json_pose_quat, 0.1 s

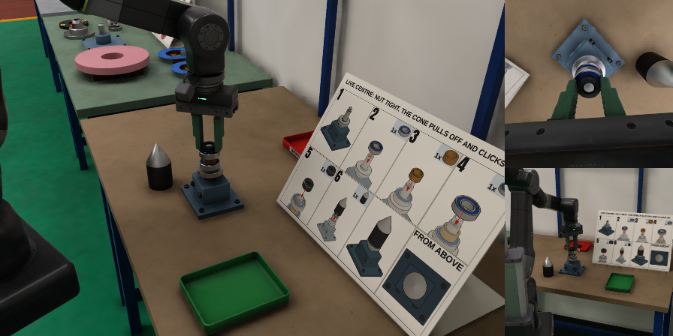R 444 -228 135, 0 0 -100, -46 89 0, 29. Base. Camera -135 -875 595, 63 58 -51, 68 -74 0
{"arm": {"position": [0.444, -0.228, 0.135], "rotation": [0.000, 0.234, -0.972, 0.000], "gripper": 0.029}, "base": [0.000, 0.000, 0.000]}

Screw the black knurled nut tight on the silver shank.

{"arm": {"position": [0.443, -0.229, 0.135], "rotation": [0.001, 0.230, -0.973, 0.000], "gripper": 0.045}, "base": [0.000, 0.000, -0.001]}
